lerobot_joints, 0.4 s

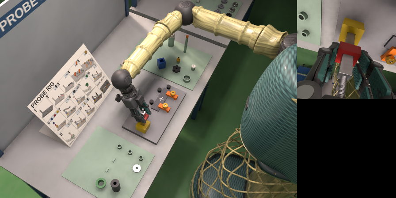R joints 84 22 88 97 109 89 -95, 623 86 136, -42 8 -90, -20 -98 0, 39. Torso joints 749. Base. Camera 401 727 1281, 16 -53 -83, -95 -31 1
{"j1.pos": 84.0, "j2.pos": 22.4, "j3.pos": 88.2, "j4.pos": 97.1, "j5.pos": 109.5, "j6.pos": 88.7, "j7.pos": -94.8, "grip.pos": 35, "t1.pos": 749.0, "forward.pos": 0.0, "left.pos": 0.0, "turn_left.pos": 0.0}

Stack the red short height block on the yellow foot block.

{"j1.pos": 81.6, "j2.pos": 22.1, "j3.pos": 86.1, "j4.pos": 96.2, "j5.pos": 107.0, "j6.pos": 86.2, "j7.pos": -96.2, "grip.pos": 24, "t1.pos": 749.1, "forward.pos": -0.1, "left.pos": 0.0, "turn_left.pos": 0.0}
